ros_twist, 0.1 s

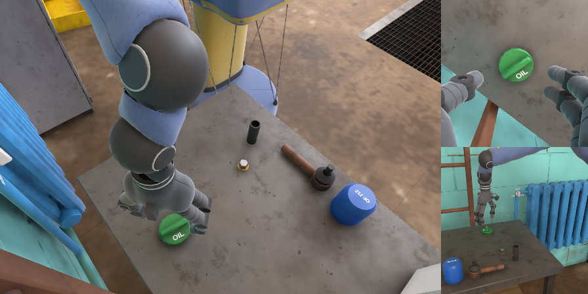R 628 -831 852, 0 0 -100, 76 65 0, 86, tips 0 -55 177, 15 54 178, -15 54 178. Camera 822 -893 1388, -39 39 -83, 66 75 4

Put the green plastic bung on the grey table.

twist: {linear: {x: 0.006, y: 0.000, z: -0.103}, angular: {x: 0.00, y: 0.00, z: 0.00}}
gripper: {position: 0.087}
thumb: {thumb_x: 0.000, thumb_y: 0.000, thumb_z: 0.000}
index: {index_x: 0.000, index_y: 0.000, index_z: 0.000}
middle: {middle_x: 0.000, middle_y: 0.000, middle_z: 0.000}
